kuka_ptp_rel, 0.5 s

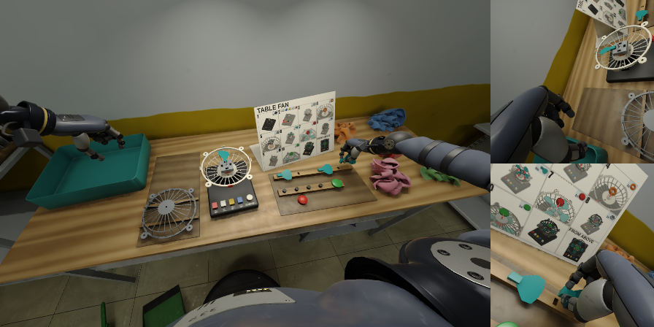R joints 49 85 -73 86 89 -28 4, 505 -549 98, 2 6 -100, 100 -6 2, 1, tips 16 35 123, 18 57 125, 7 45 63, -10 43 56, -22 42 50. L joints 81 70 -68 105 95 -66 -15, 531 298 305, 6 6 -100, -68 74 0, 26, tips 15 -19 124, 15 -76 125, 6 -44 74, -10 -40 66, -21 -39 60. Torso joints 741. Camera 125 -17 648, 62 -13 -77, -21 -98 0

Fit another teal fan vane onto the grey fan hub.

R: PTP_REL {A1 7.92, A2 -3.67, A3 -1.71, A4 18.56, A5 -27.05, A6 -13.02, A7 31.81}
R: GRIP(0.0)
L: PTP_REL {A1 0.02, A2 -0.06, A3 -0.02, A4 0.05, A5 -0.08, A6 -0.01, A7 0.11}
L: GRIP(26.2)
